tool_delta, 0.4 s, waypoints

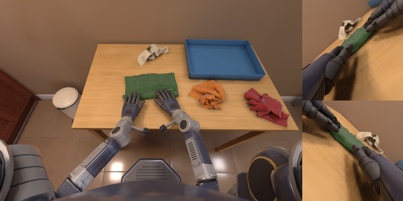R 74 693 352, -15 93 35, -37 -38 85, 30, tips 55 104 74, 26 145 94, 4 154 101, -18 145 97, -40 123 85. L -87 691 326, 4 93 38, -12 38 -92, 30, tips 56 -104 75, 26 -144 96, 4 -153 102, -18 -145 97, -40 -123 85. Base. Head 0 60. Camera 1522, 0 87 50, 100 0 0

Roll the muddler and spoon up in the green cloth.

R494516509501499500499t500500500i500497504m500500500r500500500l500499500 L495484509499500500499t500500500i500502502m500500500l500500501 B500500500
